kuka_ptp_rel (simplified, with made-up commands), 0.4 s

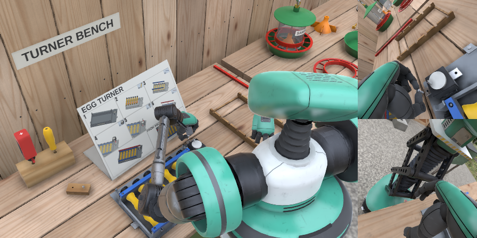R joints 51 54 -60 106 103 -102 -104, 325 -195 119, 1 0 -100, -90 44 0, 69, tips 15 5 124, 24 89 126, 7 88 125, -10 41 66, -21 39 60. L joints 32 12 -29 83 48 -74 -43, 513 25 54, 6 0 -100, -35 94 -2, 1, tips 18 -32 106, 19 -54 108, 7 -43 72, -10 -41 64, -22 -39 59. Torso joints 356. Base. Camera -401 447 1123, 66 -28 -70, -38 -93 1

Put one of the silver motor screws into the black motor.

R: PTP_REL {A1 0.02, A2 -0.06, A3 -0.01, A4 -0.19, A5 0.00, A6 -0.05, A7 -0.12}
R: GRIP(68.7)
L: PTP_REL {A1 1.08, A2 0.03, A3 -1.81, A4 -2.86, A5 1.26, A6 2.22, A7 -0.71}
L: GRIP(0.9)
